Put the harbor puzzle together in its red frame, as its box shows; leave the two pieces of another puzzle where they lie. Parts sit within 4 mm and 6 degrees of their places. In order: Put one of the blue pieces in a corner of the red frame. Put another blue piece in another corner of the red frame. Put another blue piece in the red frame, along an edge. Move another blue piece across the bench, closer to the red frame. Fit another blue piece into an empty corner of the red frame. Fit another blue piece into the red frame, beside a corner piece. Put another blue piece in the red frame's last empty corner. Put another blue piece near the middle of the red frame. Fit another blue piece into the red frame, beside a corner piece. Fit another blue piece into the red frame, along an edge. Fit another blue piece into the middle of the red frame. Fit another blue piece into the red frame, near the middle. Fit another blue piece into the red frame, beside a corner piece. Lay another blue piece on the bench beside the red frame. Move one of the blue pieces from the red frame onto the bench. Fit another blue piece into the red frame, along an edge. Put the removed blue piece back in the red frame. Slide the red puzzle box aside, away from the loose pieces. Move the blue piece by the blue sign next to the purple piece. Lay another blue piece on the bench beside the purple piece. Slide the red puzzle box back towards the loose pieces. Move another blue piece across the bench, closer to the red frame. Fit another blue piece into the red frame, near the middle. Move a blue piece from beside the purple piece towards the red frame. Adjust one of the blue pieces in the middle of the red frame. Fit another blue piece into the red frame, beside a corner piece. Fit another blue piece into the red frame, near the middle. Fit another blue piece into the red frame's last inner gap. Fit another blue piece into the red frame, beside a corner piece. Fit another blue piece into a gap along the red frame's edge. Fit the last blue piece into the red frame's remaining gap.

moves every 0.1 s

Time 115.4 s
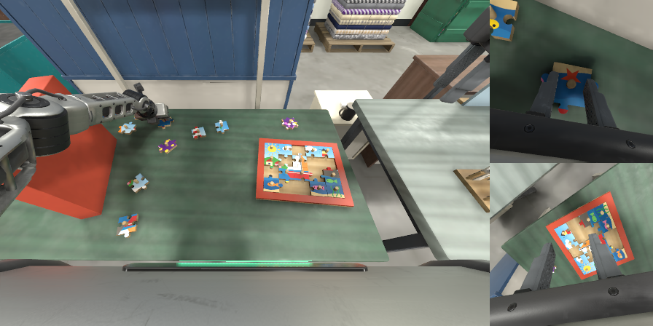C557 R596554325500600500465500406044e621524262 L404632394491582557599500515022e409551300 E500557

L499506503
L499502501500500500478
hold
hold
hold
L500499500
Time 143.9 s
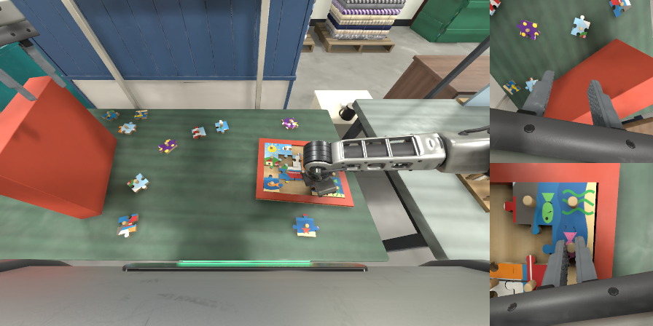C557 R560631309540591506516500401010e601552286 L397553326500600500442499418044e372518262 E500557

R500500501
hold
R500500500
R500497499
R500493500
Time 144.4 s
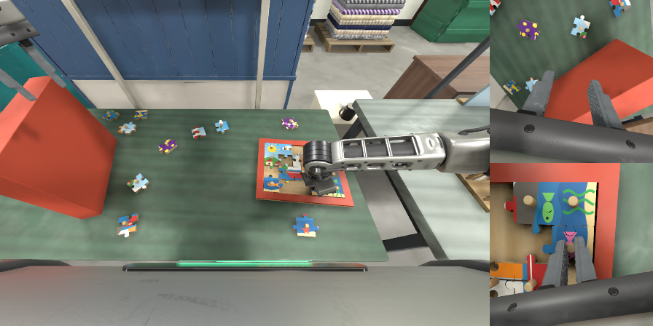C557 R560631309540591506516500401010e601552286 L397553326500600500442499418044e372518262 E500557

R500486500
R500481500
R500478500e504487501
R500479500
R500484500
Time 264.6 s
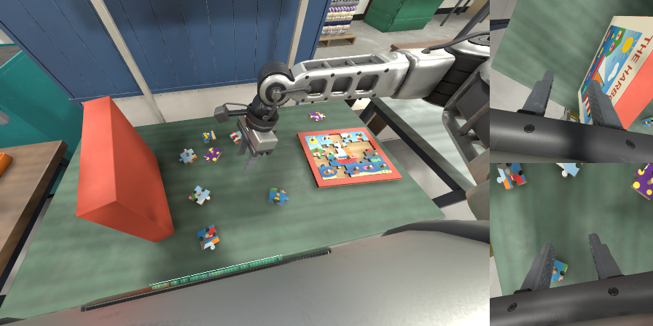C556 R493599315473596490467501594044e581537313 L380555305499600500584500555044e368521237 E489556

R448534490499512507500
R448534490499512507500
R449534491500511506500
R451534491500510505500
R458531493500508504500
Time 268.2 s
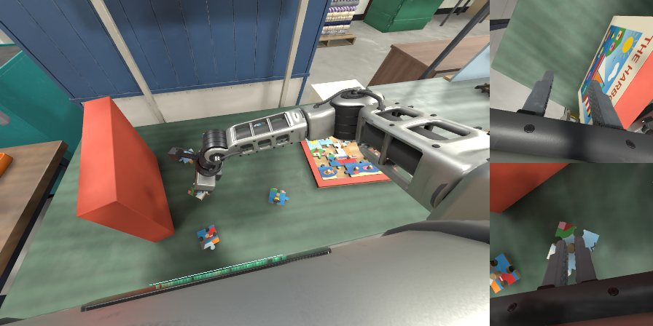C556 R459624308459591496489500599010e551557316 L380556305500600500584500555044e368521237 E489556

R532483512500496500500
R540491515499495500500
R548494519499494500500
R555495521500493500500
R558495522500492500500
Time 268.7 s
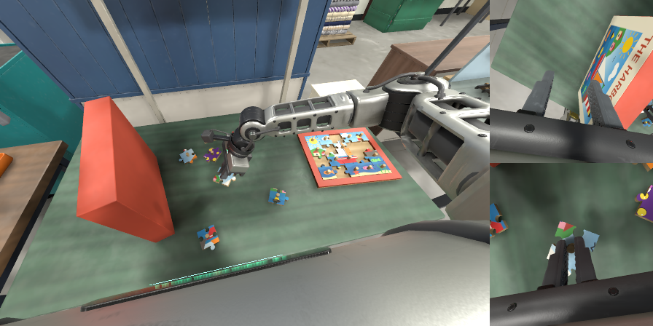C556 R481618317459591492479500598010e573550314 L380556305500600500584500555044e368521237 E489556

R559496522500492499500e544485485
R558496522500492499500
R558497522500491500500
R559498523500491500500
R559500523500491500500
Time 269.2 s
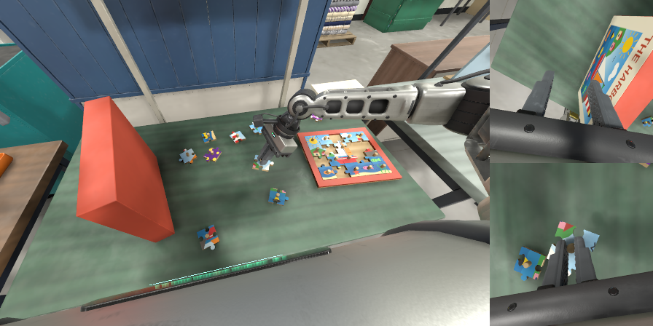C556 R513615329461591486465500594010e595544304 L380555305500600500584500555044e368521237 E489556

R558502522500490500500
R558502522500490500500
R559503522500491499500
R559504523500491499500
R559506523500491500500e504497496
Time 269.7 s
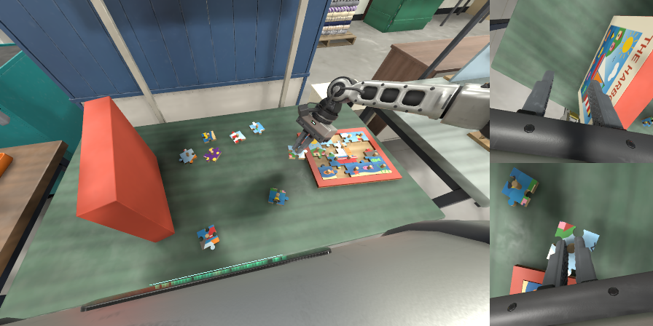C556 R544617340464591479450500587010e603543296 L380555305500600500584500555044e368521237 E489556

R558506523501492500500
R558506523501493499500
R557507521500494499500
R550509519500495500500
R541511516501495500500
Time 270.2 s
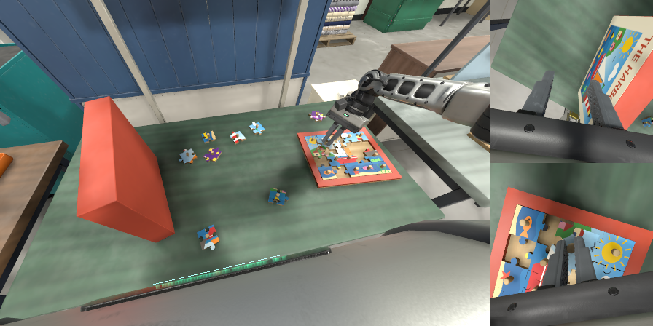C556 R572620351466591475441500581010e601545298 L380556305500600500584500555044e368521237 E489556

R529517512
R518523507500498499500
R508521503
R502515501
R500508501
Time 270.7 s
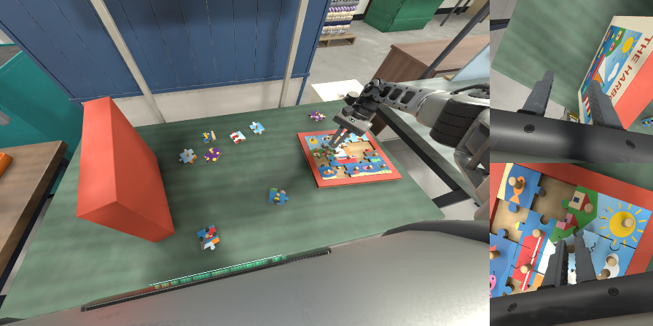C556 R583629355467591474437500578010e593551303 L380556305500600500584500555044e368521237 E489556

R499504501
hold
R500500500
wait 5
R500500499
hold
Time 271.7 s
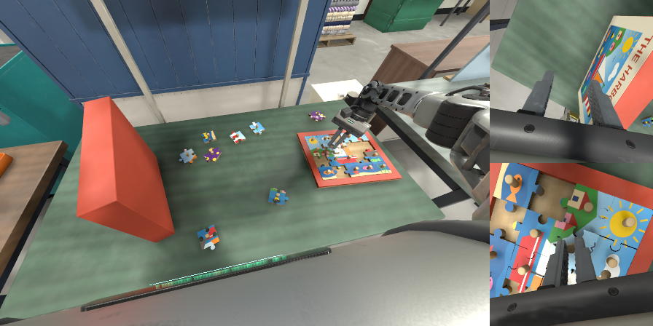C556 R583630355468591474437500578010e592552303 L380556305500600500584500555044e368521237 E489556

hold
R499500500
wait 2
R500501502500499500500
hold
R499501501
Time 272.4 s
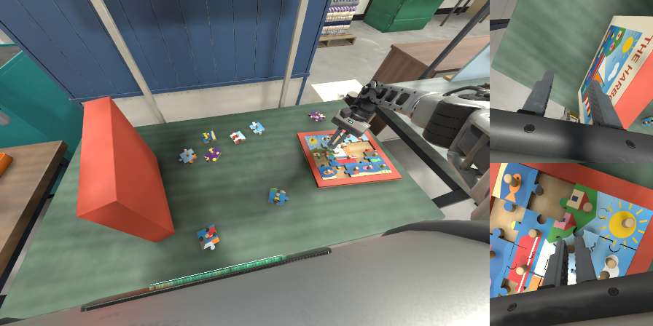C556 R583631355468591474437500577010e591552304 L380556305500600500584500555044e368521237 E489556

R500502500
R500503500
R500504500
R500505500
R500507500
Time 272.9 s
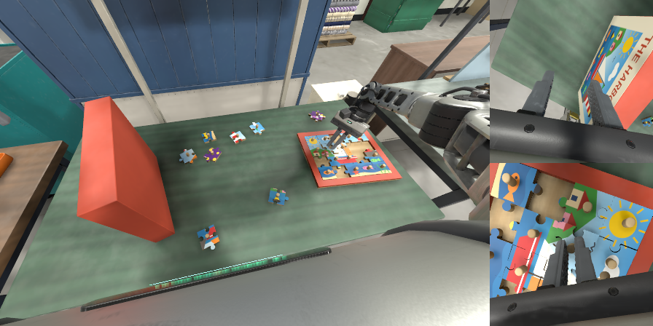C556 R583632356468591474437500578010e590553305 L380556305500600500584500555044e368521237 E489556

R500509500
R500510499
hold
hold
hold
hold
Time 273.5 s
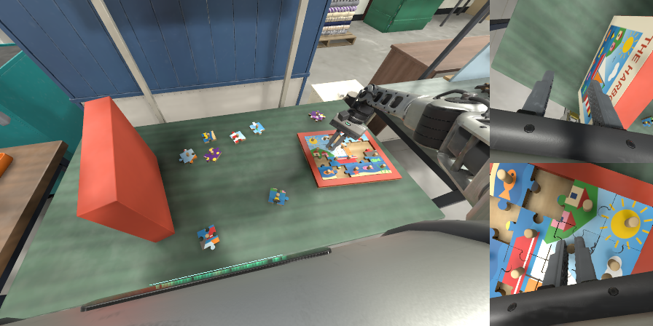C556 R583634355468591474437500578010e589554305 L380556305500600500583500555044e368521237 E489556

R500502500500500500517
hold
hold
hold
R500497500
R500491500
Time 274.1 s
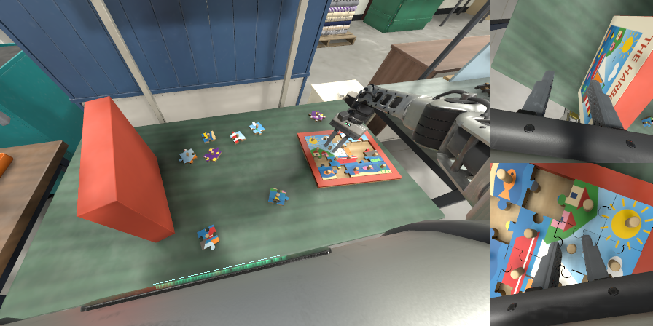C556 R583634355468591474437500577027e589554305 L380556305500600500584500555044e368521237 E489556

R498483501500501500517
R494475501500503500500
R486473502500505500500
R477478503500507501500
R465486505499510502500
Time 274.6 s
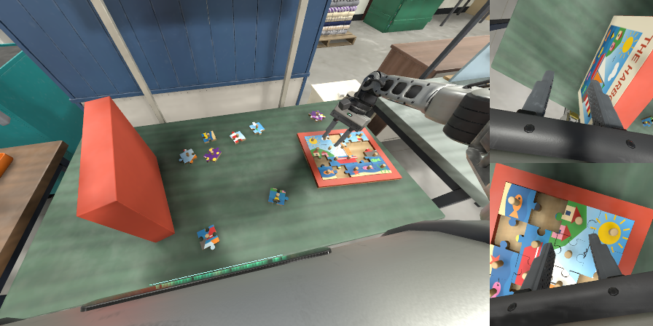C556 R577623356466591476442500582044e596548302 L380556305500600500584500555044e368521237 E489556

R453491506499514502500
R444494507499518502500e499495503
R440494508499522502500
R437494509499525503500
R436495509499526503500
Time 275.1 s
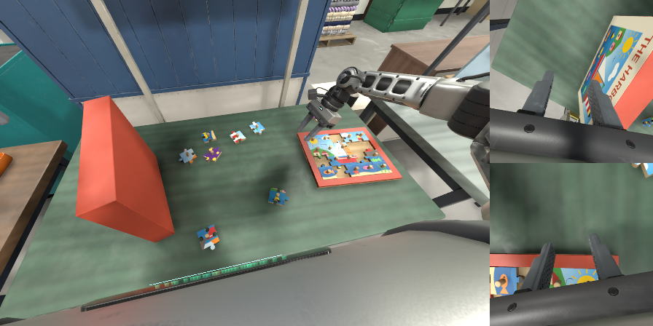C556 R548618360457589488473500596044e596545303 L380555305500600500584500555044e368521237 E489556

R437496509499527504500
R437498510500529504500
R437499509500529503500
R437500509501529503500
R438502509501529504500e470494518
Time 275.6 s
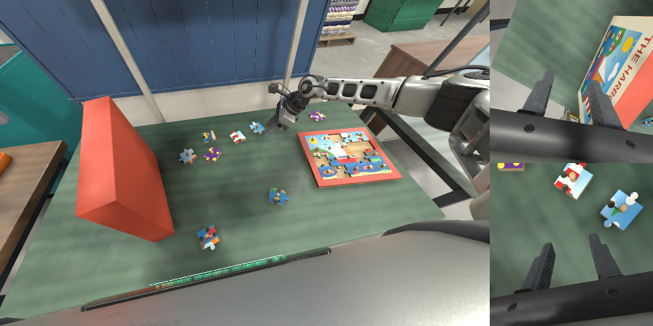C556 R514618365452587513524499597044e587545309 L380555305499600500584500555044e368521237 E489556

R439503509501528504500
R440504509501526503500
R439505509501525503500
R438506510502524502500
R439507509502523502500
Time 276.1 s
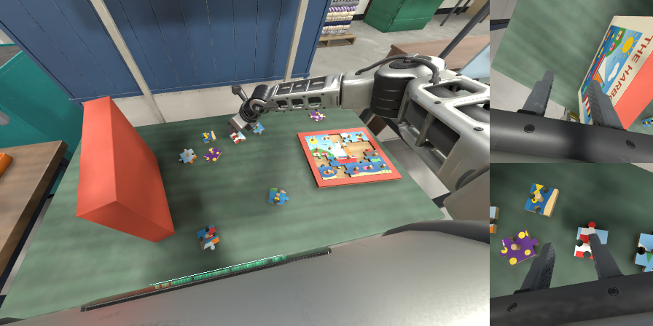C556 R484620370457584534561500579044e562545318 L380555305499600500584500555044e368521237 E489556

R443508508502520502500
R452509508501515501500
R465512506501511500500
R481512504
R493510502500503500500
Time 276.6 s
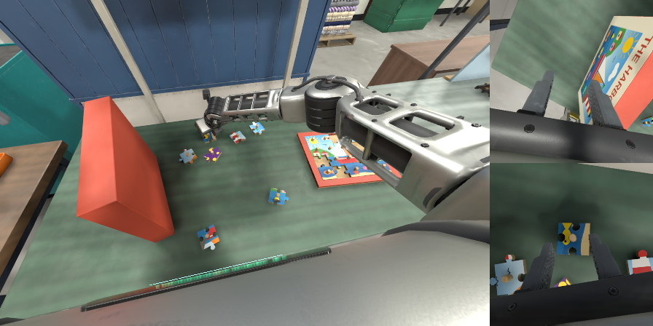C556 R458625373466582547581499559044e535553315 L380556305499600500584500555044e368521237 E489556

hold
R501502500
hold
hold
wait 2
R500501501
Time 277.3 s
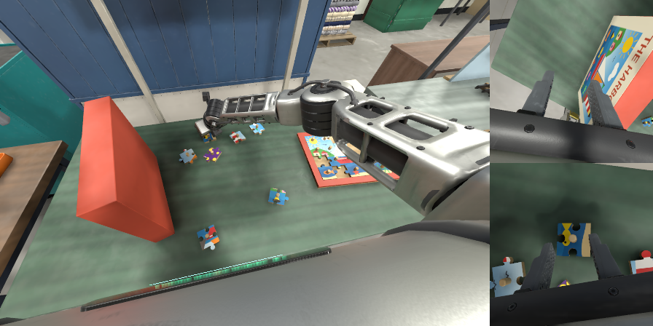C556 R458627373467582547581500558044e534554315 L380555305500600500584500555044e368521237 E489556

hold
hold
hold
R499503502500500500489
R498508504
R496515505
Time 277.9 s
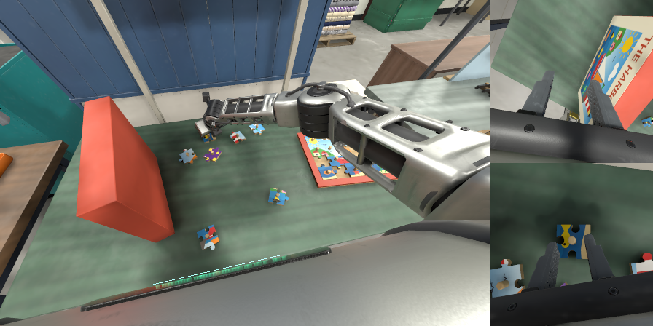C556 R458628374467582547581500558033e532555314 L380555305500600500583500555044e368521237 E489556

R495519507500500501500
R495516506
R497511504500500500489
R498505502
R500501501500500500478
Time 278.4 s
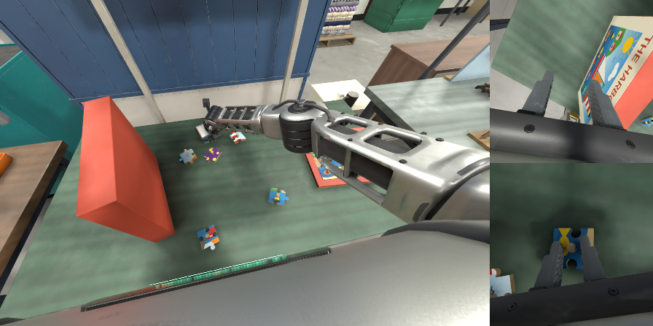C556 R456635377466582547581500558022e525560309 L380555305500600500584500555044e368521237 E489556

hold
hold
hold
R500499500
R500494500
R500487500
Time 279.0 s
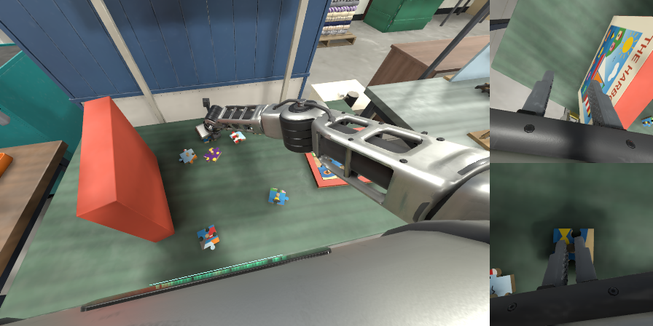C556 R456634377466582547581500558010e525559310 L380555305500600500584500555044e368521237 E489556

R503477499500502500500
R506470498500505500500
R515469495500508500500
R524475492500509500500
R535484489500511500500
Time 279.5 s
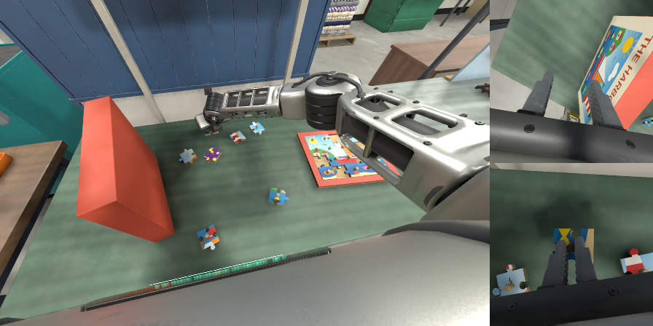C556 R462620375471581550587500550010e538550317 L380556305500600500584500555044e368521237 E489556

R542491486499514500500e539487507
R550495482499518500500e541490504
R557495480500522500500e542493501
R561496479500524500500
R562496479499526500500
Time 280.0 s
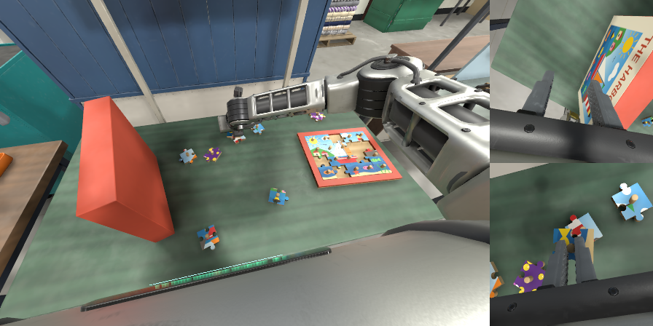C556 R486617366487581557597501522010e560545318 L380555305500600500583500555044e368521237 E489556

R562498478499528500500
R562498478500529499500e531500492
R562499479499529499500e529499491
R562500479499529500500e530499489
R562503478499529500500
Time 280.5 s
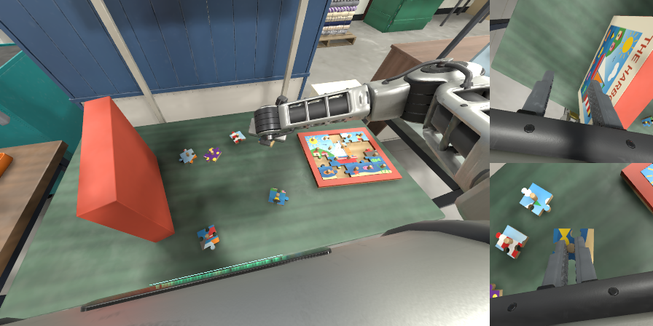C556 R518615355515582556596501472010e578545313 L380555305500600500584500555044e368521237 E489556

R562504477499529499500
R562504477499529499500
R561504478500528500500
R561506478499526500500
R561506478499525499500e532495476
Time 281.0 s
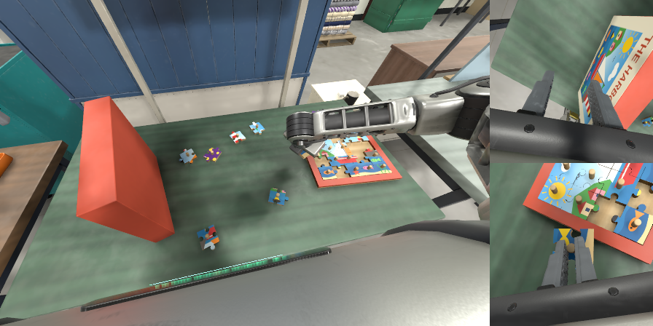C556 R554617342542582538566501425010e596546303 L380555305500600500584500555044e368521237 E489556

R560506478500523499500e531493474
R559507479500520500500e530493471
R552509480499516500500e526494472
R543511484499512500500e519495477
R530517489500509500500
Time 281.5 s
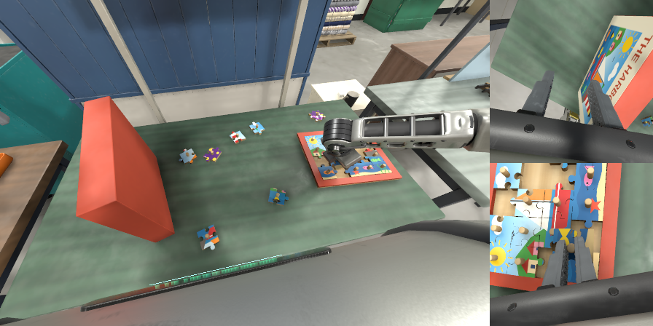C556 R580620332552582523539500408010e610543289 L380555305500600500584500555044e368521237 E489556

R519522493500505500500
R509520497500502499500
R502515499
R499508500
R500503501
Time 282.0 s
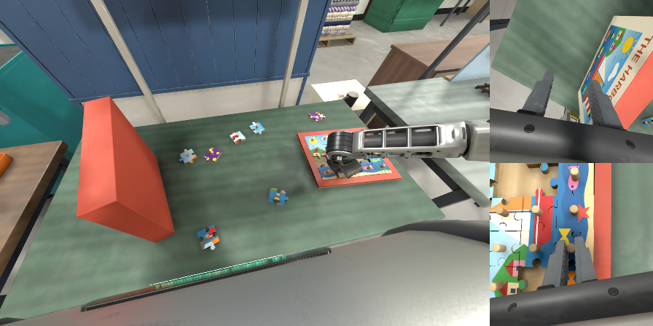C556 R588630329554582519533500406010e610545288 L380556305500600500584500555044e368521237 E489556

R500501501
hold
R499500500
hold
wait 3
R499499499
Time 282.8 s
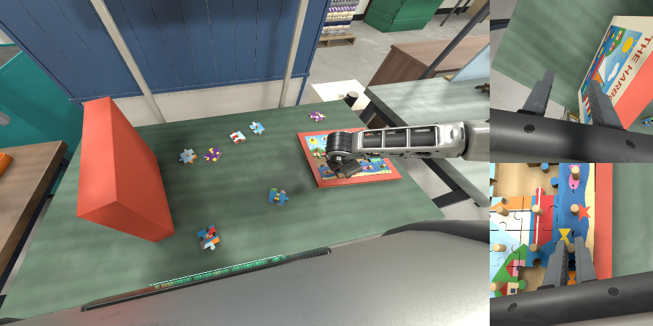C556 R588630330554582519533500406010e609546288 L380556305500600500584500555044e368521237 E489556

hold
hold
hold
R501501501
R501502501
R501503500
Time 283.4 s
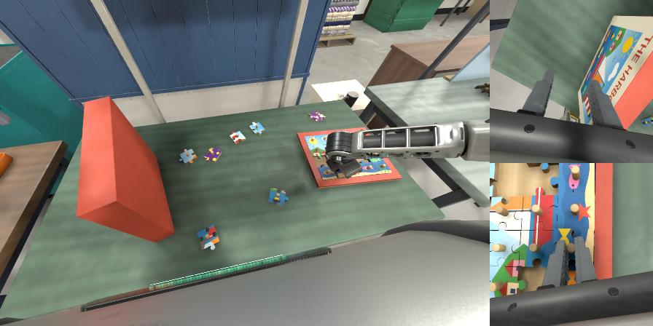C556 R588631330554582519533500406010e609546288 L380556305500600500584500555044e368521237 E489556

R500504500
R500505500
R500506500
R501507500
R502508500
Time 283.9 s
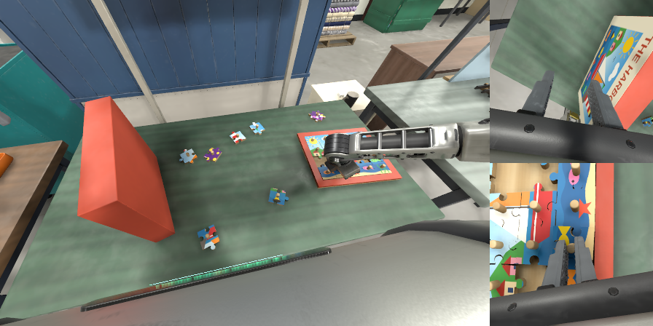C556 R587632330554582519533500406010e609547289 L381556305500600500584500555044e368521237 E489556

hold
R502506499
hold
R502506499500500501500
R502505499
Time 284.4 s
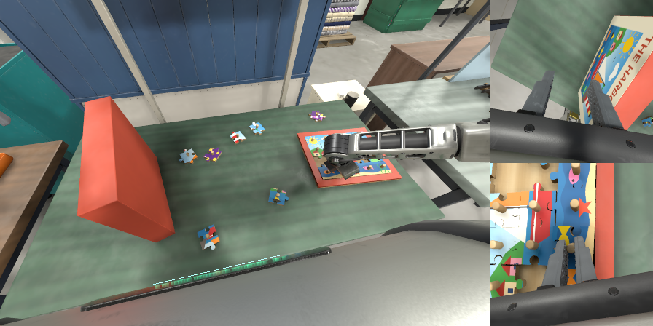C556 R587632330554582519533500406010e609547289 L381556305500600500584500555044e368521237 E489556

R503501499
R503496499
R502492499
R500490500
R500493500
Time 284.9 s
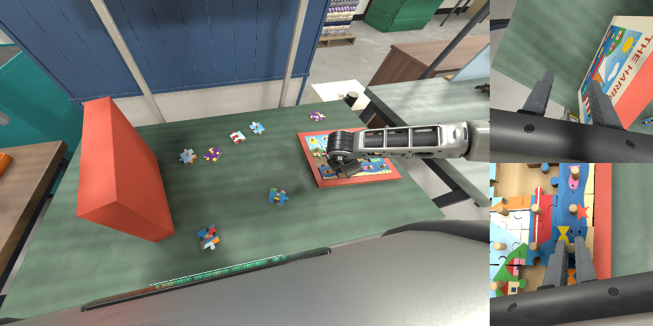C556 R588629330554582519533500406010e610545288 L380556305500600500583500555044e368521237 E489556

hold
hold
hold
R500502500495501513500
R499504500491501524500
R500502500494500519500
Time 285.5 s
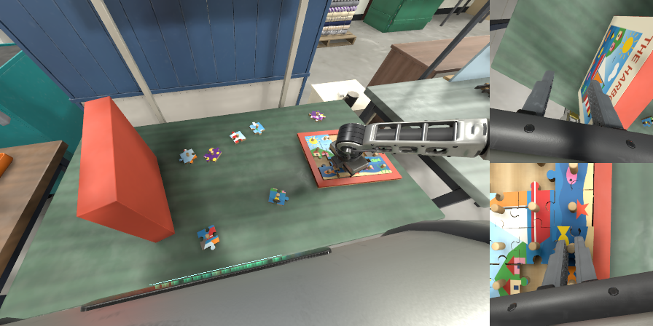C556 R588630329539591513532500405010e614542283 L380556305500600500584500555044e368521237 E489556

R499500500
R499500500500500501500
hold
hold
R500502500
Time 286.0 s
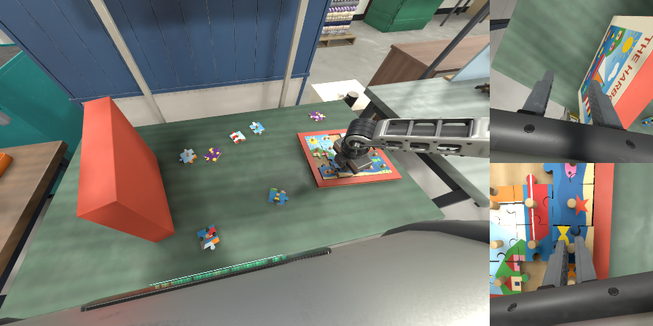C556 R587630330533594512532500405010e615541281 L380556305500600500584500555044e368521237 E489556

R499504500
R499505500500499500500
R500504500
R500504500
R500506500
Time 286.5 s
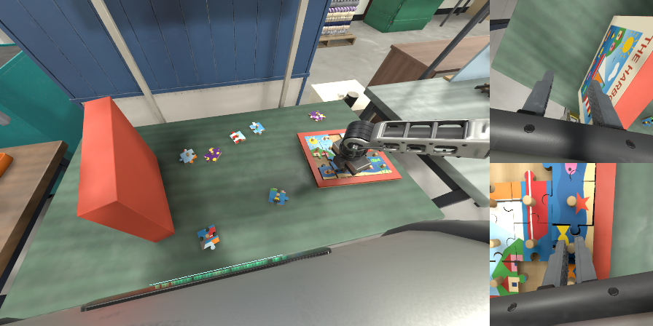C556 R587632330533594512533500406010e614542282 L380556305500600500584500555044e368521237 E489556

R500508500
R501510500
hold
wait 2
R501504500
R501499500
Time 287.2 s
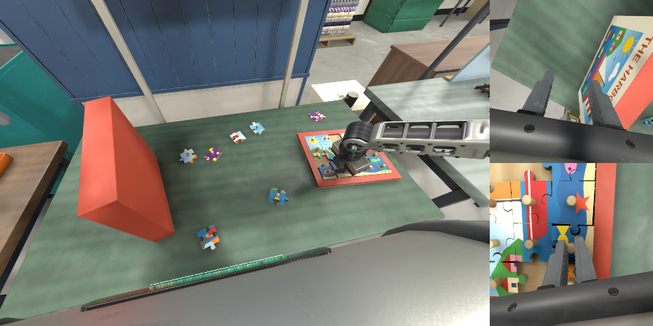C556 R587632330534593512533500406010e614542282 L380556305500600500584500555044e368521237 E489556

R501494500
R500491500
R499493500
R500497500
hold
hold
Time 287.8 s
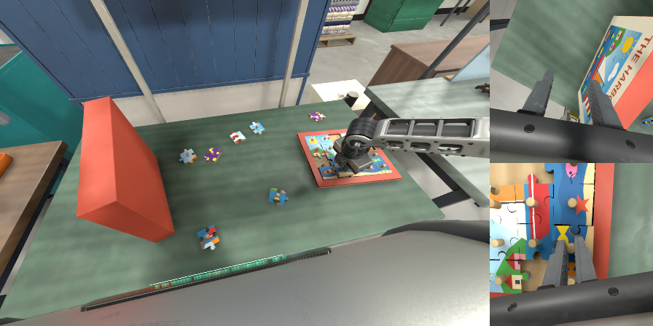C556 R587629329533594512533500406010e615541281 L380556305500600500584500555044e368521237 E489556

hold
R500501500499501502500
R499502499499501504500
R500504500499501503500
R500506499
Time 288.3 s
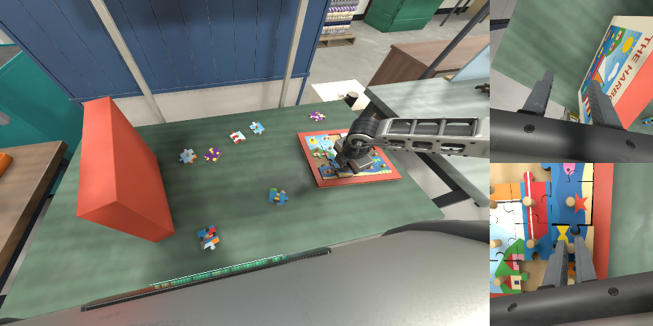C556 R587630329530595510532500405010e615541280 L380556305500600500584500555044e368521237 E489556

R500506500
R500505500
R500505500
R500506500
R500508500
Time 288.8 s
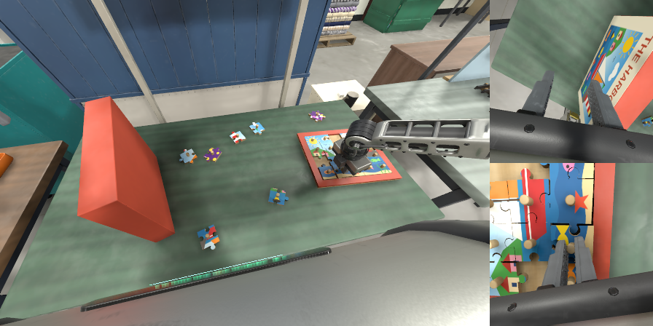C556 R587632330530595511532500405010e615542281 L380556305500600500584500555044e368521237 E489556

R500509500e498500504
R500510500
hold
hold
R501505500
R501500500
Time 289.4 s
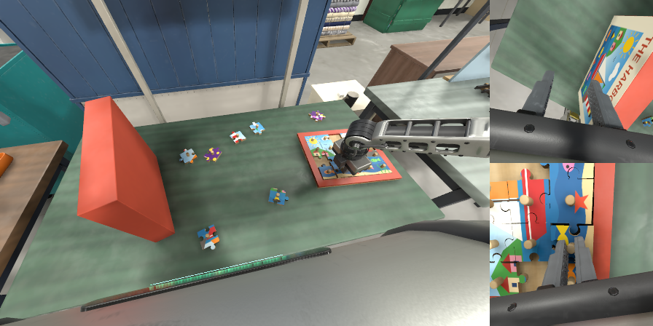C556 R587632329530595511532500405010e615541282 L380556305500600500583500555044e368521237 E489556

R500496500
R500492500
R500493500
R500496500
hold
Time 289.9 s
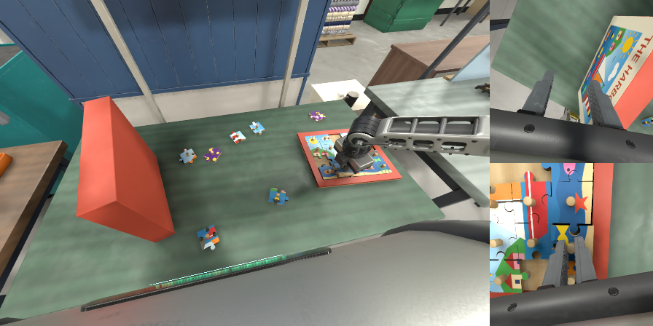C556 R587629329530595510532500405010e615540281 L380555305500600500584500555044e368521237 E489556

hold
hold
R501501500499500502500
R501502500499500503500
R501504500
R500506500
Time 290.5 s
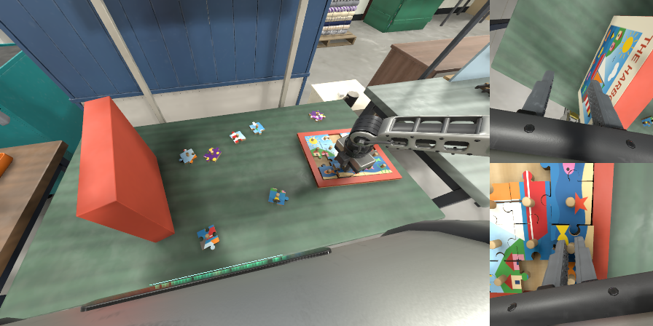C556 R587630329527596509532500405010e615540280 L380555305500600500584500555044e368521237 E489556

R500507500
R500506500
R500505500
R501506500
R501508500
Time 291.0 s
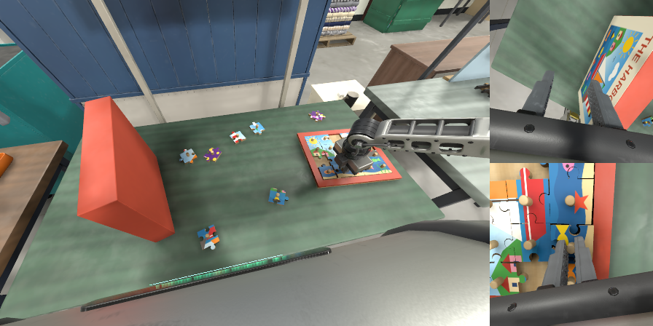C556 R587632330528596510532500405010e615541281 L380556305500600500583500555044e368521237 E489556

R501510500
R501511500
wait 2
R501506500
R501501500
R501496500
